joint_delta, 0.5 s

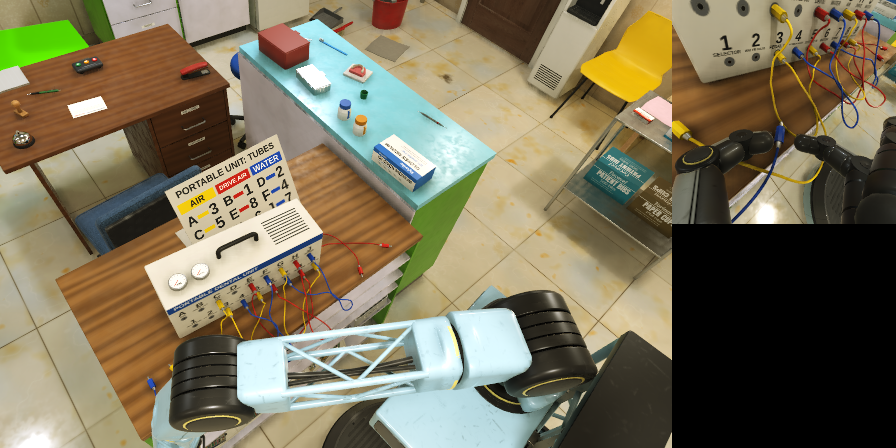R joints -53 87 1 81 115 -60 66, 565 326 38, 46 -67 -58, -74 -65 17, 24, tips 0 -25 158, 30 124 157, 0 23 160, -30 125 157. Torso joints 902. Base. Camera 147 449 1303, 36 -47 -80, -70 -71 9

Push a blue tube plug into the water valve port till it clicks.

R515560507408534449481499t500500500m500500500r500500500 B500500500
